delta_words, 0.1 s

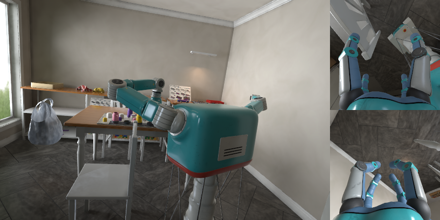R 806 315 1529, 0 100 -1, -22 1 98, 31, tips 0 -22 123, 22 0 123, 0 22 123, -22 0 123. L -40 263 1118, 0 100 0, 85 0 53, 126, tips 0 73 123, 73 0 123, 0 -73 123, -73 0 123. Base. Camera 509, 2 19 98, 99 -12 0

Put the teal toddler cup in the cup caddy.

R right 3 near 1 tipaway 0 open 1i500500500m500499500r501500500 L right 2 up 1 tipaway 0 B501503461
